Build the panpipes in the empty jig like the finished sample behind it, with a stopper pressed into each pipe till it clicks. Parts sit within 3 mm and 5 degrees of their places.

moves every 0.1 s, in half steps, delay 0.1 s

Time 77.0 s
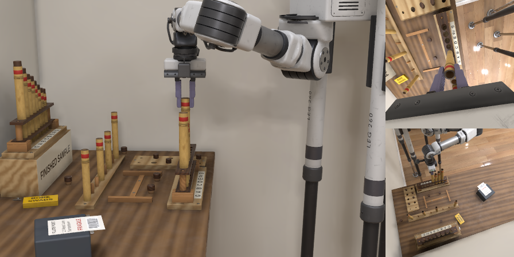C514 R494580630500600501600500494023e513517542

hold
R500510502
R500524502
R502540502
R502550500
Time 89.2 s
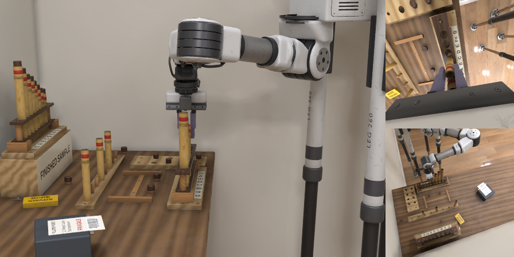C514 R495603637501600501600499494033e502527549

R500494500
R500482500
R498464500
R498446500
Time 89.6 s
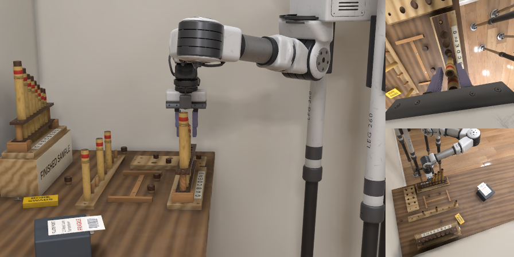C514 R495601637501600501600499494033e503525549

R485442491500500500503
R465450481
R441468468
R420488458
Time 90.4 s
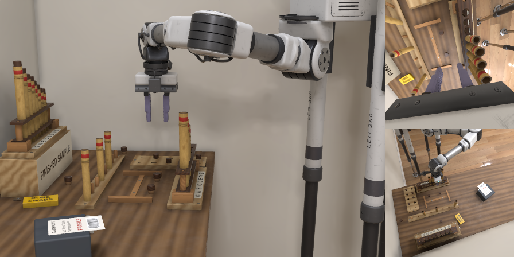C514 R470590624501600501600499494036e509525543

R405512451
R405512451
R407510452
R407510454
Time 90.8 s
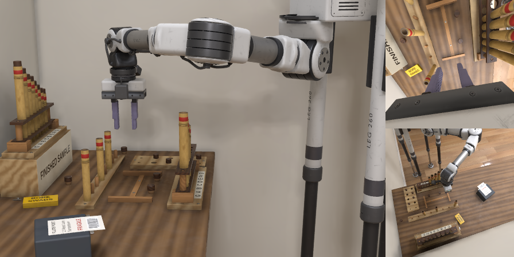C514 R449592613501600501600499494036e506528545

R411512456
R422516461
R442518471
R468518484
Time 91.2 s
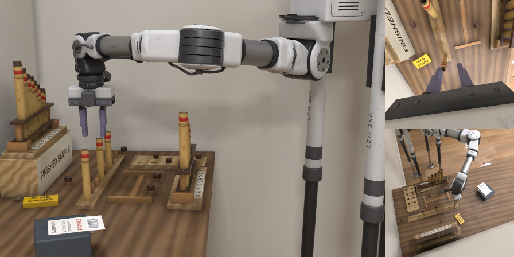C514 R431595604501600501600499494036e501532549

R487514495
hold
hold
R500500500
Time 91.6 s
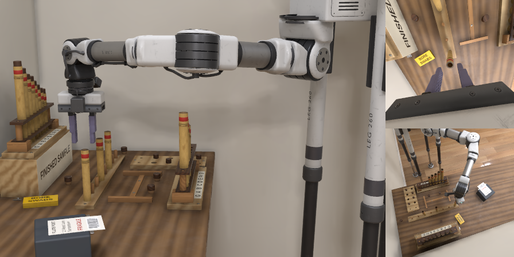C514 R429598603501600501600499494036e501533550

hold
R500506500
R502516500
R502530500
R500540500
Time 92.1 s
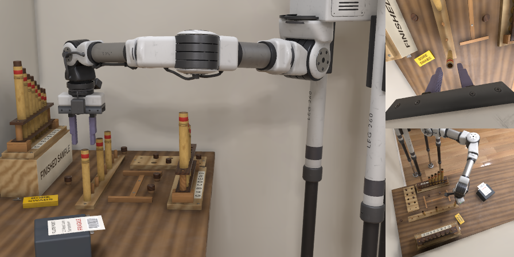C514 R429600603501600501600499494036e501534549

R500542500
R500534500
R500522500
hold
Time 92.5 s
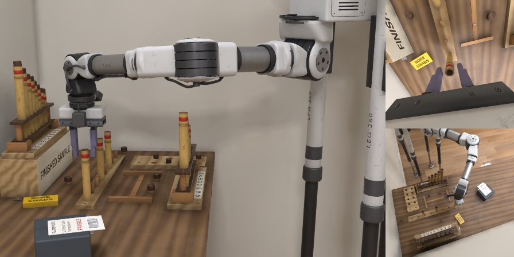C514 R429608603501600501600499494036e500538549

hold
R500500500500500500480
hold
hold
hold
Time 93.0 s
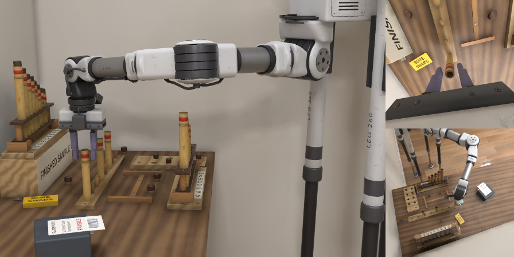C514 R429609603501600501600499494029e500538549

hold
hold
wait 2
R500486500
R500472500
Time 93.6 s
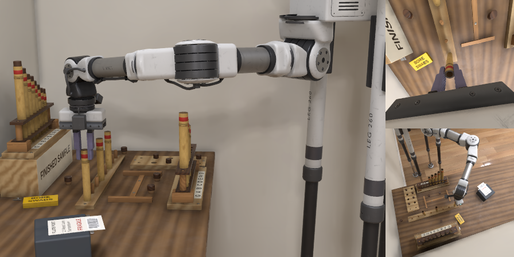C514 R429608603501600501600499494019e500538549

R502458500
R504452503
R512456514
R523464527
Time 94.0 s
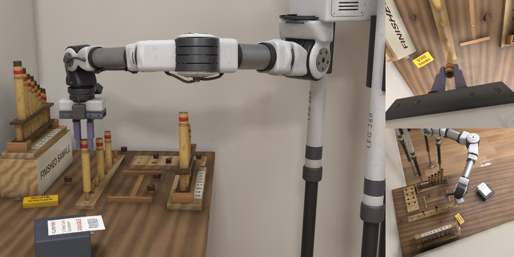C514 R429599603501600501600500494019e501533549

R544472549
R559474564e502486500
R568476572
R572480573
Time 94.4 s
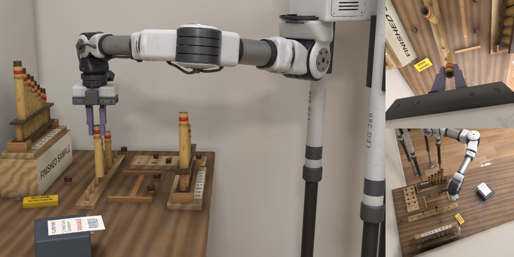C514 R439593615500600501600500494019e501529549

R576482570
R579480566
R584480559
R588480553
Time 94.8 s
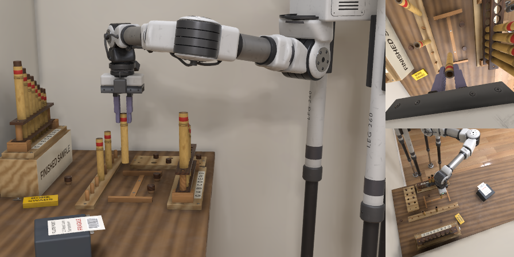C514 R456589630500600501600500494019e501525551

R591482546
R596482541
R597482535
R596482531
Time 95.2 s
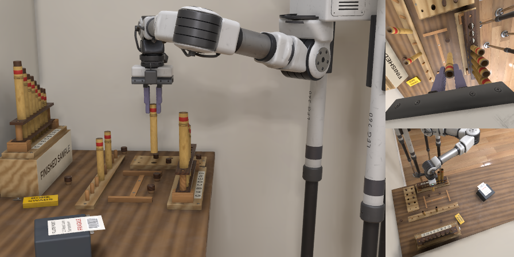C514 R477584639500600500600500494019e501520553

R585488524
R570494519
R544504513
R521510506
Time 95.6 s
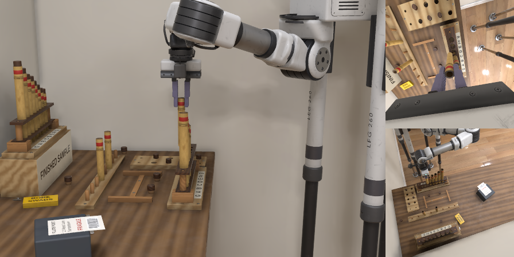C514 R493582644500600500600500494019e501516555

R506510503
hold
R500502500
hold
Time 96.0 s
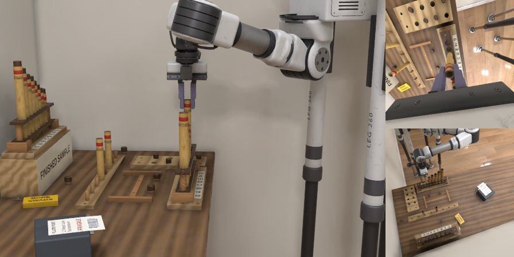C514 R495584645501600501600500494019e500517555

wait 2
R499506496
R500512492
R500514492
R499514496
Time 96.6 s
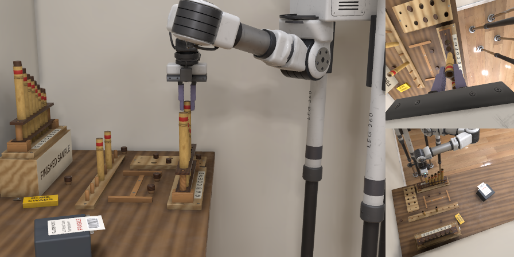C514 R495586644501600501600500494019e501518554

R500514498
R500512500
hold
hold
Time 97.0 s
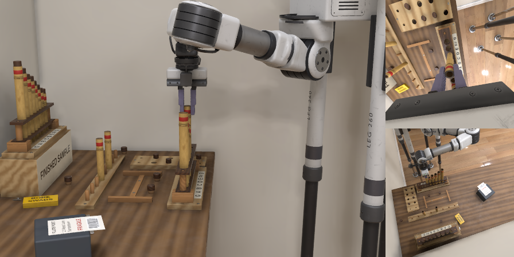C514 R495588643501600501600499494019e501519554

hold
R500510500
R500522500
R500540500
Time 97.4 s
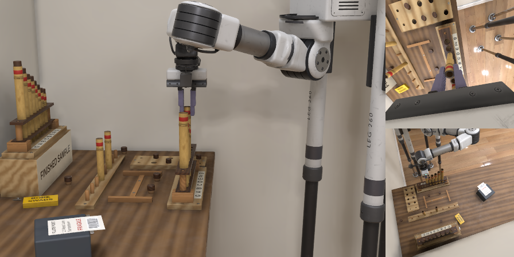C514 R495590643501600501600499494019e500520554

R500552500
R500548500e489530504
R500538500
R500534500
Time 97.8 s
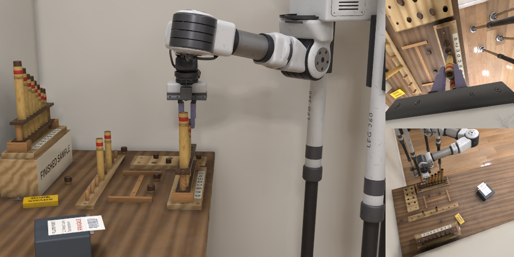C514 R495600643501600501600499494019e498526554

R500534500
R500530500
R498524500
R498512498
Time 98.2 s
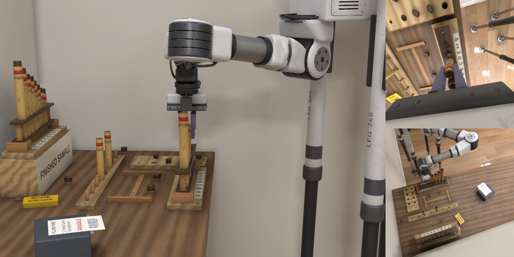C514 R495607643501600501600499494019e497529555

R500504498
hold
hold
R500502500500500500514
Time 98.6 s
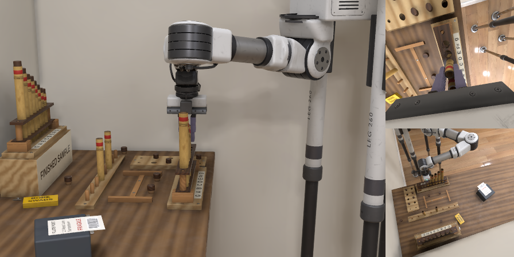C514 R495608643500600501600500494019e497529555

hold
hold
hold
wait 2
R500492500
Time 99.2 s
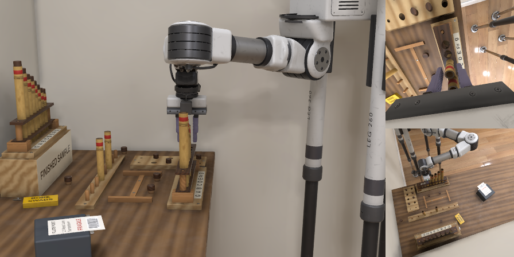C514 R495608643500600501600500494033e497529555

R500478500
R500462500
R498446502500500500503
R484442501
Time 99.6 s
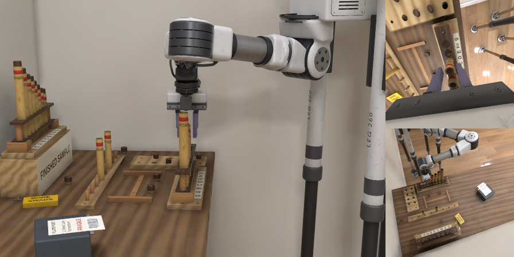C514 R495602643500600501600500494033e498525554

R461450501
R435468502
R410488501
R396502501
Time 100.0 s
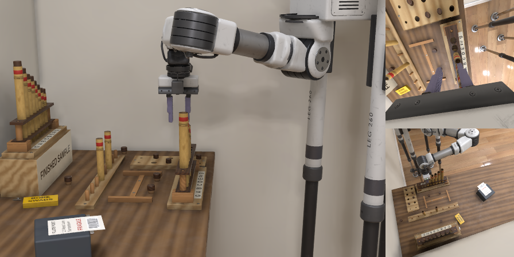C514 R484593644501600501600499494036e498523555

R392510502
R394512502
R394512502
R392512502
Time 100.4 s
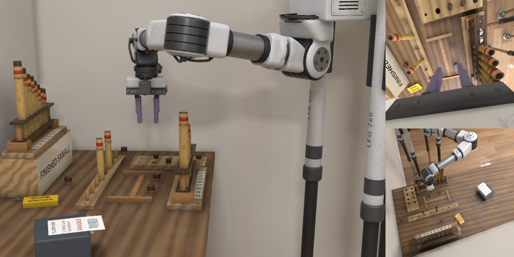C514 R461594644501600501600499494036e493527561

R392514502
R398514503
R410516503
R433518501
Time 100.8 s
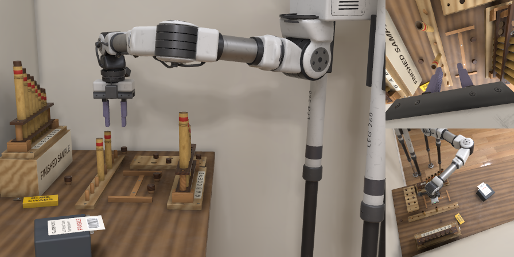C514 R439597644501600501600499494036e488531570

R461520501
R484516501
hold
R500502500
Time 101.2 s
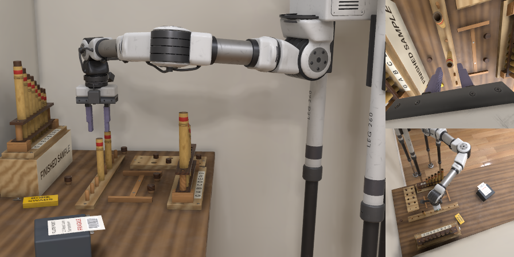C514 R431601644501600501600499494036e486533573

hold
hold
R500512500
R500524500
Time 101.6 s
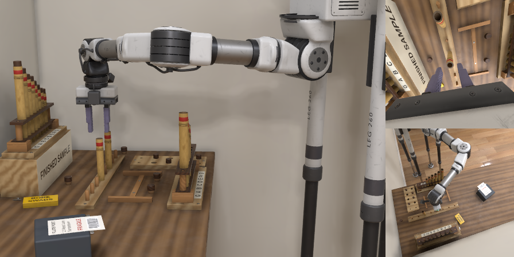C514 R431602644501600501600500494036e486533573

R500536500
R500544500
R500540500
R500530500
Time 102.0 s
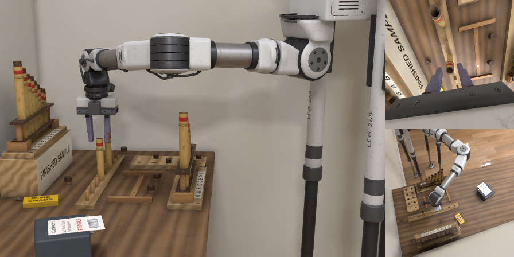C514 R431610644501600501600499494036e486538573

R500514498
hold
R500500500
R500500500500500500480
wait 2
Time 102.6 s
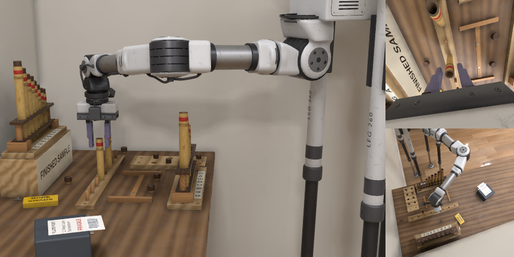C514 R431612644501600501600499494036e486538573

hold
hold
hold
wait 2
R500486500
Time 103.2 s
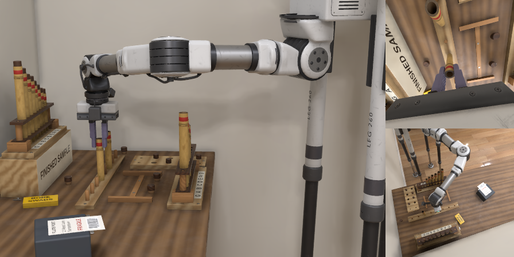C514 R431612644501600501600499494019e486538573

R500470500
R500456500
R506448501
R528452503
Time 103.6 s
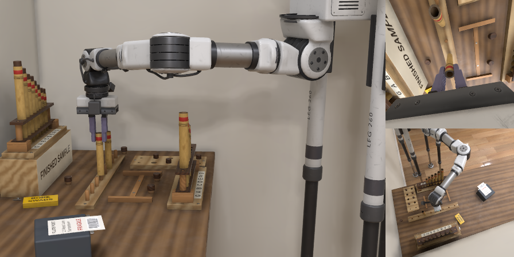C514 R431605644500600501600500494019e486534573

R552460506
R580466509
R598470511
R608474510e520482469
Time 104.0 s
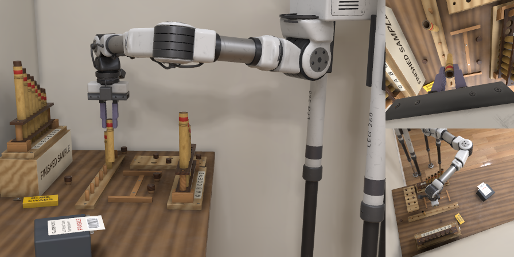C514 R445596645500600501600500494019e490528566

R610474511
R610476513
R608474512
R610474513
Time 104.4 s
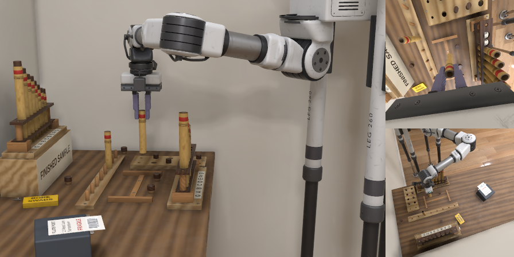C514 R468591648500600501600500494019e494523561

R608476510
R598482511
R582488509
R553500508
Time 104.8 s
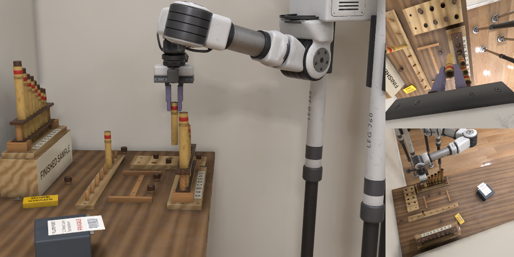C514 R490586650500600501600500494019e496518560

R526510505
R508510501
R502506500
hold
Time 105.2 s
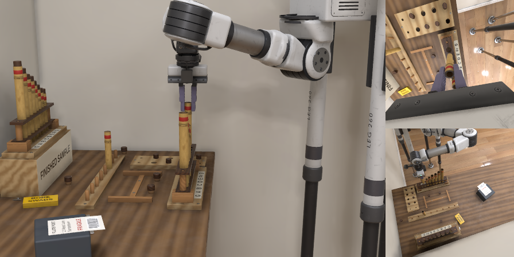C514 R495587651501600501600500494019e496518561

hold
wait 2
R499506496
R499512494
R499514494
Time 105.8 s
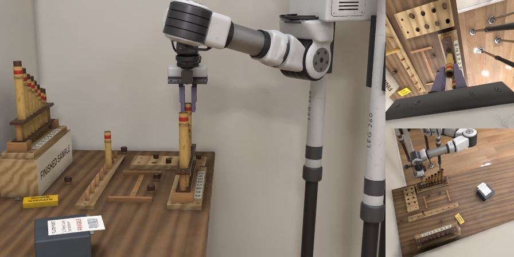C514 R495588650500600501600500494019e496519560

R499514494
R499514496
R500510500
R500506500
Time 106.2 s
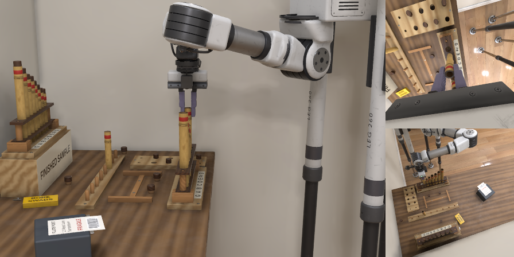C514 R495591649501600501600500494019e496520560

R500502500
hold
hold
hold
R500510500
